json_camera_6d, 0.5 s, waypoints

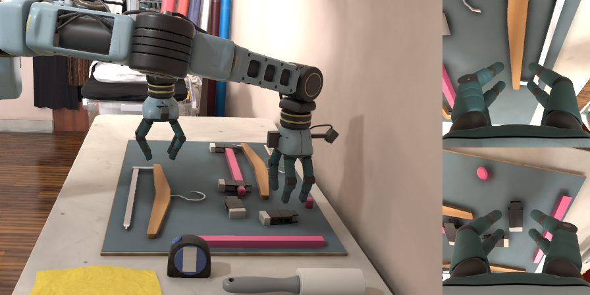R 136 85 1088, -5 95 31, 24 31 -92, 44, tips 19 -30 131, 19 30 131, -19 30 131, -19 -30 131. L -144 9 1268, -5 95 31, -98 1 -20, 38, tips 19 27 131, 19 -27 131, -19 -27 131, -19 27 131. Base. Camera 491, 5 -95 -31
{"right": {"position": [0.136, 0.085, 1.088], "rotation": [0.969, -0.027, 0.247, 0.243, 0.312, -0.918], "gripper": 0.044, "thumb": [0.019, -0.030, 0.131], "index": [0.019, 0.030, 0.131], "middle": [-0.019, 0.030, 0.131], "ring": [-0.019, -0.030, 0.131]}, "left": {"position": [-0.144, 0.009, 1.268], "rotation": [0.197, 0.316, -0.928, -0.979, 0.012, -0.203], "gripper": 0.038, "thumb": [0.019, 0.027, 0.131], "index": [0.019, -0.027, 0.131], "middle": [-0.019, -0.027, 0.131], "ring": [-0.019, 0.027, 0.131]}, "base": [0.000, 0.000, 0.000]}

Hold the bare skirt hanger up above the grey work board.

{"right": {"position": [0.131, 0.137, 1.105], "rotation": [0.969, -0.027, 0.247, 0.242, 0.312, -0.919], "gripper": 0.044, "thumb": [0.019, -0.030, 0.131], "index": [0.019, 0.030, 0.131], "middle": [-0.019, 0.030, 0.131], "ring": [-0.019, -0.030, 0.131]}, "left": {"position": [-0.147, 0.063, 1.286], "rotation": [0.197, 0.316, -0.928, -0.979, 0.012, -0.204], "gripper": 0.038, "thumb": [0.019, 0.027, 0.132], "index": [0.019, -0.028, 0.131], "middle": [-0.019, -0.028, 0.131], "ring": [-0.019, 0.028, 0.131]}, "base": [0.000, 0.000, 0.001]}
